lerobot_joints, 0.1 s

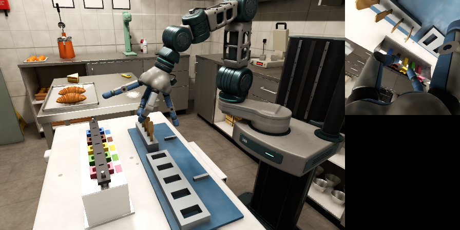R joints 68 -74 -3 119 9 36 -71, 539 -156 1022, 46 -8 -88, 33 94 8, 34, tips 0 -24 157, 124 0 138, 0 30 158, -124 0 139. Torso joints 570. Base. Camera 776 420 1297, -48 -77 -41, -85 53 0
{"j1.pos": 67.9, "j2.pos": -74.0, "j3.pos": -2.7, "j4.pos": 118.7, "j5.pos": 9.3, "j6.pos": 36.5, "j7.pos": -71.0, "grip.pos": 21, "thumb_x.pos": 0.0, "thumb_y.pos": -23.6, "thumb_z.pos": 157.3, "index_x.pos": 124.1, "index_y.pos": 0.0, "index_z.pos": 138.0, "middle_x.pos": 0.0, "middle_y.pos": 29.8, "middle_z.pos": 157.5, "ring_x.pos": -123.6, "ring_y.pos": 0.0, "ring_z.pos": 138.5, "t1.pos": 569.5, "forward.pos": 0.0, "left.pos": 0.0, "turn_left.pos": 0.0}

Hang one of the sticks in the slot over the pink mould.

{"j1.pos": 70.9, "j2.pos": -77.5, "j3.pos": -7.0, "j4.pos": 125.6, "j5.pos": 10.0, "j6.pos": 30.1, "j7.pos": -75.7, "grip.pos": 11, "thumb_x.pos": 0.0, "thumb_y.pos": -18.6, "thumb_z.pos": 157.3, "index_x.pos": 124.5, "index_y.pos": 0.0, "index_z.pos": 137.7, "middle_x.pos": 0.0, "middle_y.pos": 17.8, "middle_z.pos": 157.5, "ring_x.pos": -123.9, "ring_y.pos": 0.0, "ring_z.pos": 138.2, "t1.pos": 569.5, "forward.pos": 0.0, "left.pos": 0.0, "turn_left.pos": 0.0}
